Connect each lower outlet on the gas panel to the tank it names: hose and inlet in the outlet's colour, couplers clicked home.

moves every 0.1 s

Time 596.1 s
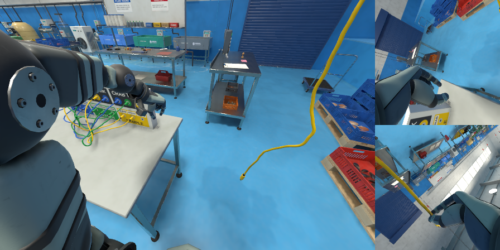C540 R566479318573502568432498573000t510530605i514545606m506538553r491536547e583509226 L469571351485598515430500428011t513477604i513444605m506464563r492466556e468504262 E520540

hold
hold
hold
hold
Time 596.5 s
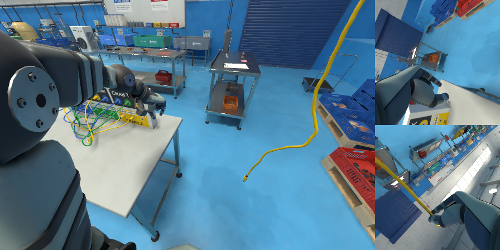C540 R566479318573502568432498573000t510530605i514545606m506538553r491536547e583509226 L469571351485598515430500428011t513477604i513444605m506464563r492466556e468504262 E520540

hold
B498504501
B493512502
B487523505
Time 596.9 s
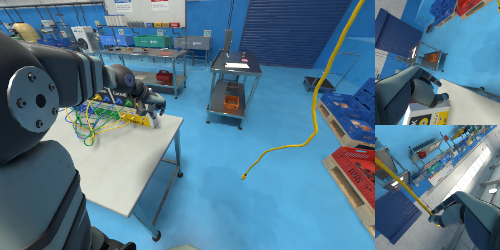C540 R566479318573502568432497573000t510530605i514545606m506538553r491536547e582509226 L469571350485598515430500428011t513477604i513444605m506464563r492466556e467504262 E520540

B481534507
B475543509
Rt504523491i504478490 B471550510
Rt503516495i502485494 L498500499 B469554512
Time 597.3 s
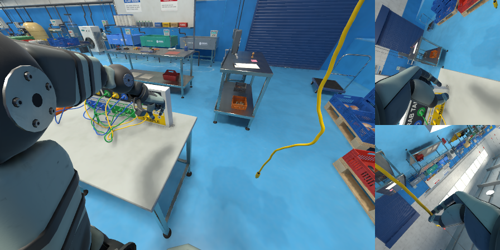C540 R565479317573502568432498573000t511530605i514545606m506538553r491536547e585508226 L469571350485598515430500428011t513477604i513444605m506464563r492466556e471504262 E520540

Rt503515495i502486495 B468555512
B468555512
Ri496487495 B469554511
Rt506514496 B472549511
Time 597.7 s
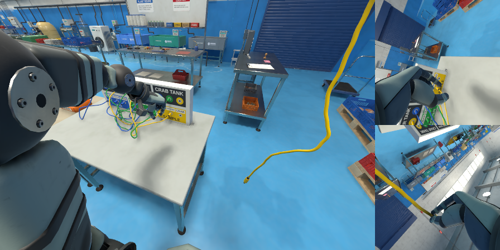C540 R566479318573502568432498573000t507531605i514545606m506538553r491536547e586509226 L469571351485598515430500428011t513477604i513444605m506464563r492466556e471504263 E520540

R500500499 B476542509
B481533507
B486524505
B493513503
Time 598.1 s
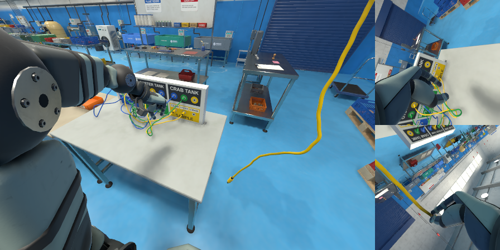C540 R567479318573502568432498573000t507531605i514545606m506538553r491536547e585509226 L470571351486598515430501428011t513477604i513444605m506464563r492466556e470504263 E520540

B499506503
B504509509
B508520520
B512532530
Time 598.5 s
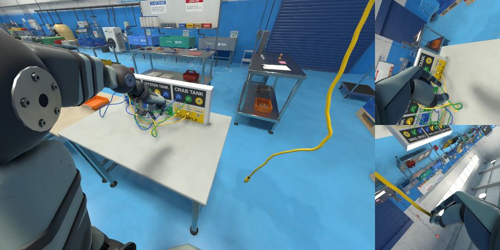C540 R566479318573502568432497573000t507531605i514544606m506538553r491536547e581509225 L469570351484598515430500428011t513477604i513444605m506464563r492466556e467504263 E520540

B515542539
B518551547
B520557552
B521561556
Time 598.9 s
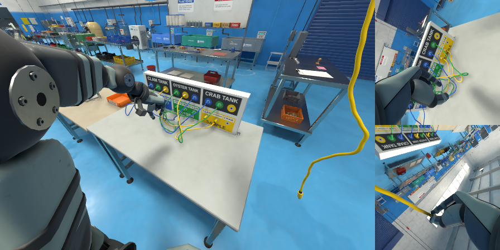C540 R566479318573502568432498573000t507531605i514544606m506538553r491536547e585508222 L469571351485598515430500428011t513477604i513444605m506464563r492466556e471504260 E520540

B521563558
B521564559
B520561556
B519556553
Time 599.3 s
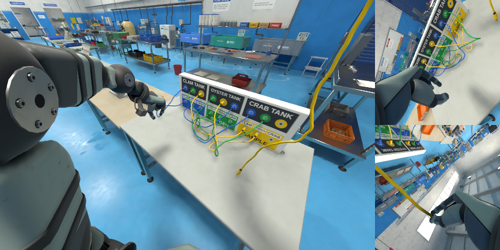C540 R566479318573502568432498573000t507531605i514544606m506538553r491536547e586509221 L469571350485598515430500428011t513477604i513444605m506464563r492466556e472504259 E520540

B517550548
B515543540
B512534531
B509523522
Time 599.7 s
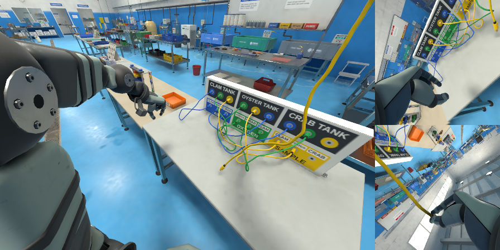C540 R566479317573502568432498573000t507531605i514544606m506538553r491536547e585509223 L470571350486598515430501428011t513477604i513444605m506464563r492466556e470504260 E520540

B504511511
hold
hold
hold
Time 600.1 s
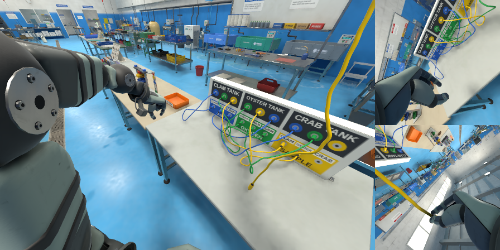C540 R566479317573502568432497573000t507531605i514544606m506538553r491536547e582509226 L469570350485598515430500428011t513477604i513444605m506464563r492466556e467504262 E520540

hold
hold
hold
hold
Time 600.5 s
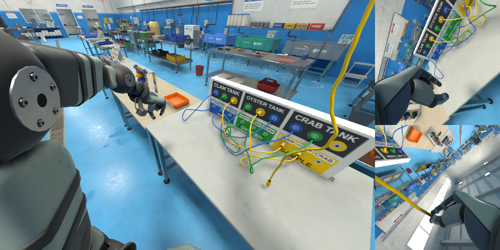C540 R566479318573502568432498573000t507531605i514544606m506538553r491536547e583509226 L469571351485598515430500428011t513477604i513444605m506464563r492466556e468504262 E520540

hold
hold
E497501
R499500500 E480504
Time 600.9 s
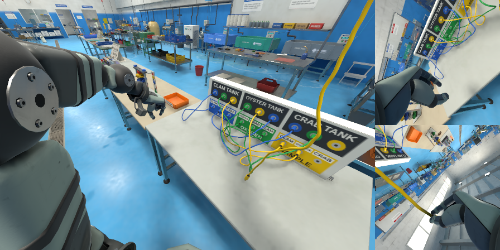C540 R565479318573502569431498573000t507531605i514544606m506538553r491536547e583509226 L468571350485598515431500428011t513477604i513444605m506464563r492466556e467504262 E519540

E450510
E416516
R500499498 E389521
E378523
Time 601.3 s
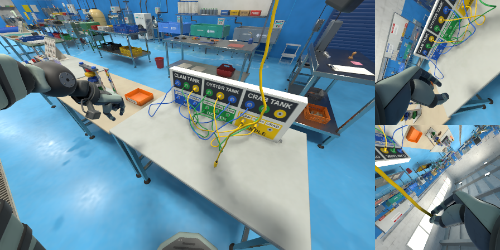C544 R530478336545502589411498545000t507531605i514544606m506538553r491536547e578507256 L428569333481598509460500408011t513477604i513444605m506464563r492466556e458503249 E499544

E387522
E413517
hold
hold
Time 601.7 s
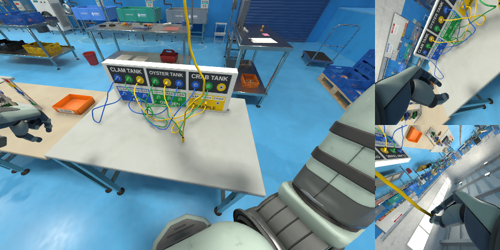C548 R491476340511502599401498511000t507531605i514544606m506538553r491536547e564506282 L396568302479598501495500400011t513477604i513444605m506464563r492466556e453501234 E479548

hold
hold
hold
hold
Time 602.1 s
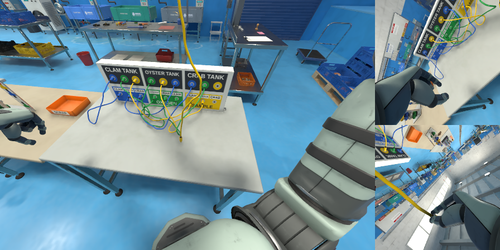C548 R489476340509502600400498509000t507531605i514544606m506538553r491536547e563506283 L395568300479598501496500400011t513477604i513444605m506464563r492466556e453501233 E478548

hold
hold
hold
hold
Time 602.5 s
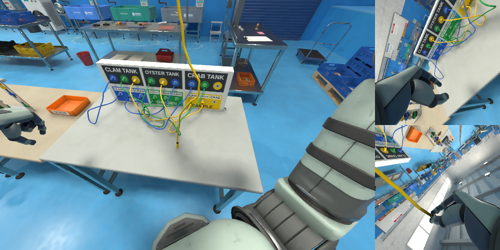C548 R489476340509502600400498509000t507531605i514544606m506538553r491536547e563506283 L395568300479598501496500400011t513477604i513444605m506464563r492466556e453501233 E478548

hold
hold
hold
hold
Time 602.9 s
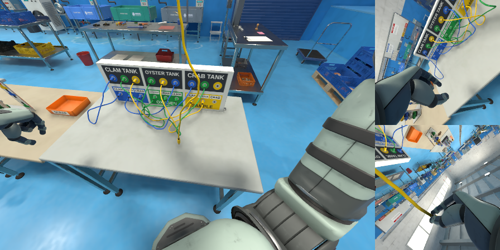C548 R489476340509502600400498509000t507531605i514544606m506538553r491536547e563506283 L395568300479598501496500400011t513477604i513444605m506464563r492466556e453501233 E478548

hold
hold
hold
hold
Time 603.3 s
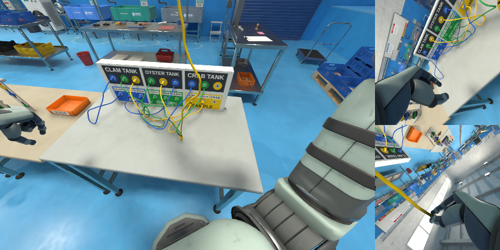C548 R489476340509502600400498509000t507531605i514544606m506538553r491536547e563506283 L395568300479598501496500400011t513477604i513444605m506464563r492466556e453501233 E478548

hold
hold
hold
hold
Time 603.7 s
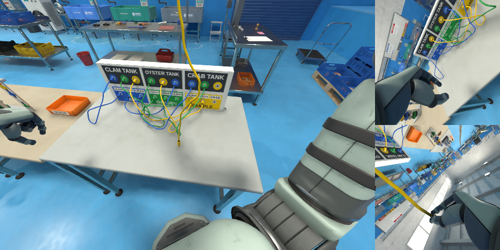C548 R489476340509502600400498509000t507531605i514544606m506538553r491536547e563506283 L395568300479598501496500400011t513477604i513444605m506464563r492466556e453501233 E478548

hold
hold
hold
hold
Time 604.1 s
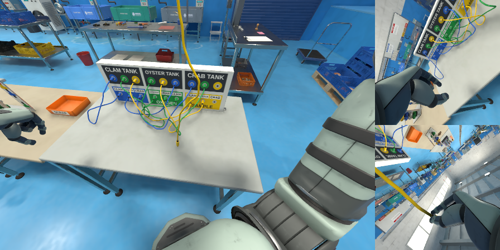C548 R489476340509502600400498509000t507531605i514544606m506538553r491536547e563506283 L395568300479598501496500400011t513477604i513444605m506464563r492466556e453501233 E478548

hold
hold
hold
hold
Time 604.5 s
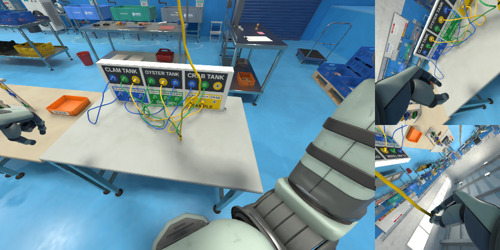C548 R489476340509502600400498509000t507531605i514544606m506538553r491536547e563506283 L395568300479598501496500400011t513477604i513444605m506464563r492466556e453501233 E478548

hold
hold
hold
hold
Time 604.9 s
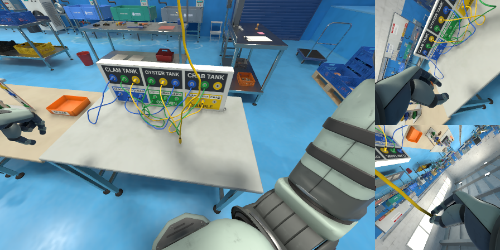C548 R489476340509502600400498509000t507531605i514544606m506538553r491536547e563506283 L395568300479598501496500400011t513477604i513444605m506464563r492466556e453501233 E478548

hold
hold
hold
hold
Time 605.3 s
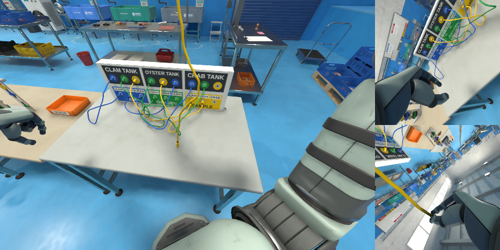C548 R489476340509502600400498509000t507531605i514544606m506538553r491536547e563506283 L395568300479598501496500400011t513477604i513444605m506464563r492466556e453501233 E478548

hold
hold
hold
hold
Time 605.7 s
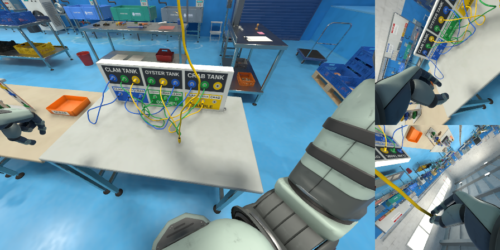C548 R489476340509502600400498509000t507531605i514544606m506538553r491536547e563506283 L395568300479598501496500400011t513477604i513444605m506464563r492466556e453501233 E478548

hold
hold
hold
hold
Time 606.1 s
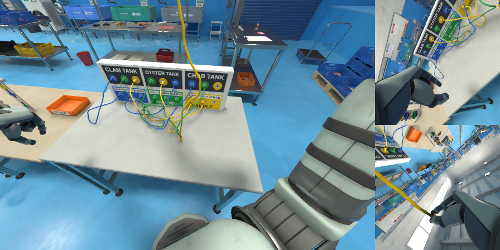C548 R489476340509502600400498509000t507531605i514544606m506538553r491536547e563506283 L395568300479598501496500400011t513477604i513444605m506464563r492466556e453501233 E478548

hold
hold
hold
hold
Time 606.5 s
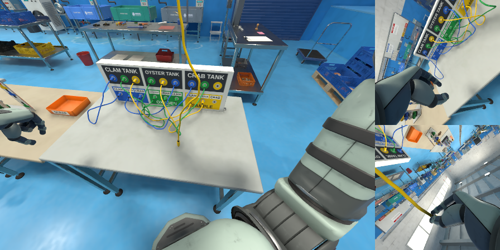C548 R489476340509502600400498509000t507531605i514544606m506538553r491536547e563506283 L395568300479598501496500400011t513477604i513444605m506464563r492466556e453501233 E478548

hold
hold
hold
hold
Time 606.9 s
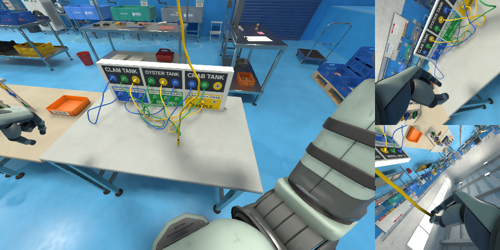C548 R489476340509502600400498509000t507531605i514544606m506538553r491536547e563506283 L395568300479598501496500400011t513477604i513444605m506464563r492466556e453501233 E478548

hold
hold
R499502500
R497505501
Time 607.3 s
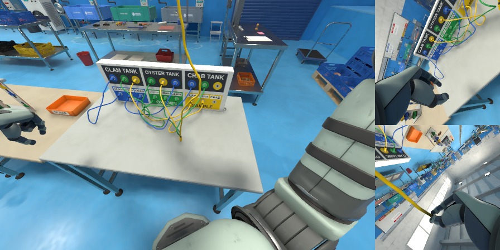C548 R489477341509502600400498509000t507531605i514544606m506538553r491536547e563506283 L395568300479598501496500400011t513477604i513444605m506464563r492466556e453501233 E478548

R494511503499500500500
R492516505498500500500
R489521508498500500500
R488524509498501500500
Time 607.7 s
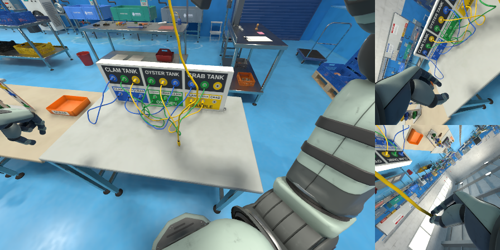C548 R484484344509504599400498509000t507531605i514544606m506538553r491536547e562507286 L395568300479598501496500400011t513477604i513444605m506464563r492466556e453501233 E478548

R490526508497501501500
R494525506497500501500
R501524504
R507523502498500500500e509509511
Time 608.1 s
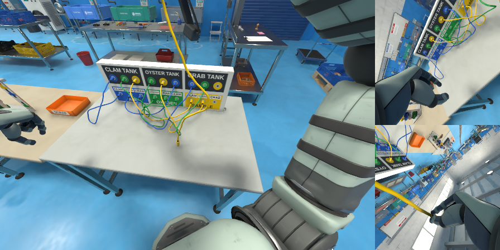C548 R483495346510507599401498510000t507531605i514544606m506538553r491536547e563509290 L395568300479598501496500400011t513477604i513444605m506464563r492466556e453501233 E478548

R513522500497500500500
R517522499497500500500
R520522497497500500500
R522523496497500501500
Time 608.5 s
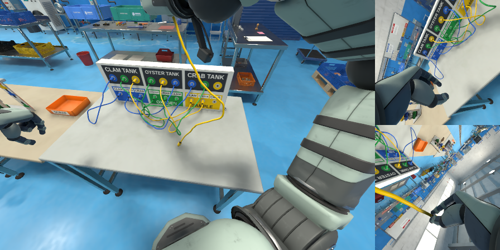C548 R490505346509512599401498510000t507531605i514544606m506538553r491536547e570513293 L395568300479598501496500400011t513477604i513444605m506464563r492466556e453501233 E478548

R523523496497500501500
R523524496497500500500
R523524496497500500500
R524525496497500500500
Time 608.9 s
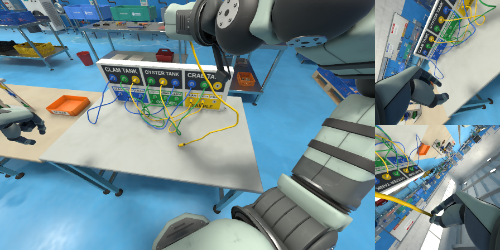C548 R499516345509516598401497510000t507530605i514544606m506538553r491536547e580519294 L395568300479598501496500400011t513477604i513444605m506464563r492466556e453501233 E478548

R524525496497500500500
R523525495497500500500e521519504
R522524496497501501500
R522524497496501501500
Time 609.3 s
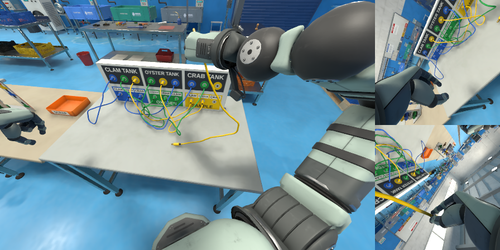C548 R509527344510520598401497510000t507530605i514544606m506538553r491536547e590527295 L395568300479598501496500400011t513477604i513444605m506464563r492466556e453501233 E478548

R522524497496501500500
R522525497496501500500
R522525498495501501500
R521525499495501501500
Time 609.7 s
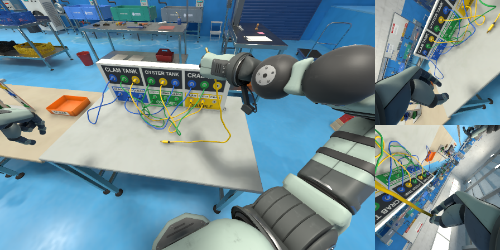C548 R518538344510527596401497512000t507530605i514544606m506538553r491536547e598536294 L395568300479598501496500400011t513477604i513444605m506464563r492466556e453501233 E478548

R521525499495501500500
R520524498495501500500
R516520498496501501500
R513516498497501501500
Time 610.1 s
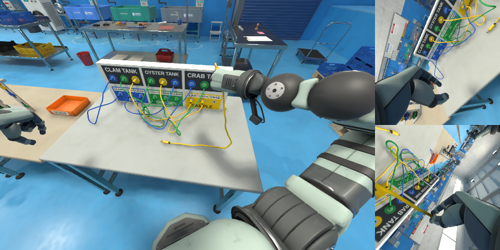C548 R526549344511533594401497513000t507530605i514544606m506538553r491536547e605546293 L395568300479598501496500400011t513477604i513444605m506464563r492466556e453501233 E478548

R509511499498501500500
R505506499
R502502499
hold
